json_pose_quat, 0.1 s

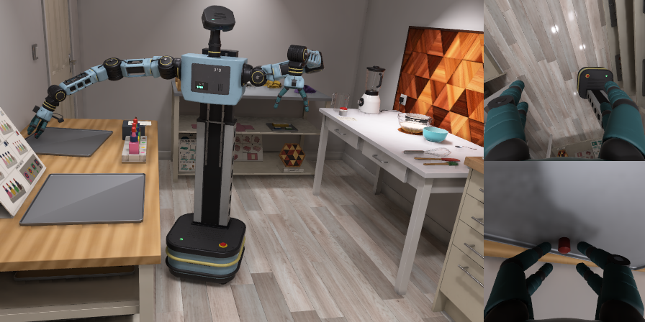R 392 -796 871, 31 -43 -85, 81 59 0, 36, tips 18 -26 131, 19 26 131, -19 26 131, -19 -27 131. L 388 418 1124, 0 0 -100, 0 -100 0, 112, tips 19 66 131, 19 -66 131, -19 -66 131, -19 66 131. Base. Camera 2159 450 1482, -94 -12 -33, -15 99 7
{"right": {"position": [0.392, -0.796, 0.871], "rotation": [0.245, 0.434, 0.858, -0.124], "gripper": 0.036, "thumb": [0.018, -0.026, 0.131], "index": [0.019, 0.026, 0.131], "middle": [-0.019, 0.026, 0.131], "ring": [-0.019, -0.027, 0.131]}, "left": {"position": [0.388, 0.418, 1.124], "rotation": [0.000, -1.000, 0.000, 0.001], "gripper": 0.112, "thumb": [0.019, 0.066, 0.131], "index": [0.019, -0.066, 0.131], "middle": [-0.019, -0.066, 0.131], "ring": [-0.019, 0.066, 0.131]}, "base": [0.000, 0.000, 0.000]}

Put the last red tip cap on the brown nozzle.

{"right": {"gripper": 0.030, "thumb": [0.018, -0.020, 0.131], "index": [0.019, 0.020, 0.131], "middle": [-0.019, 0.020, 0.131], "ring": [-0.019, -0.021, 0.131]}, "left": {"rotation": [-0.001, -1.000, 0.000, 0.001]}}
